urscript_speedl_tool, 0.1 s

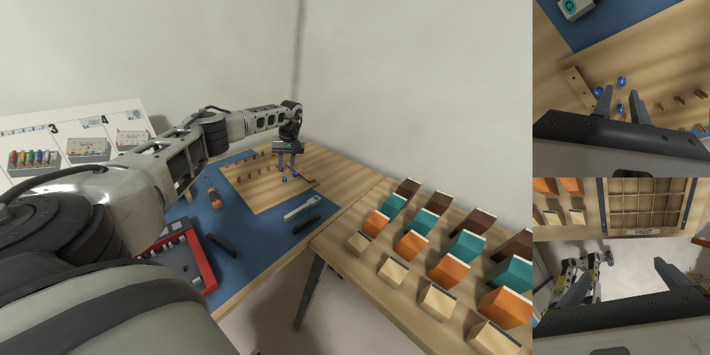R 475 208 -155, 0 100 0, 77 0 -64, 110. L 75 380 564, 0 100 0, -100 0 5, 30. Base. Head 40 37. Camera 456, 0 61 80, 100 0 0

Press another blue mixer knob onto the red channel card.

speedl(in_tool([0.000, 0.000, 0.000, 0.00, 0.00, 0.00]), a=5) # right
rq_move(0) # right
speedl(in_tool([0.000, 0.001, 0.051, 0.00, 0.00, 0.00]), a=5) # left
rq_move(187) # left
set_base([0.000, 0.000, 0.00])
set_head([0.00, 0.00])
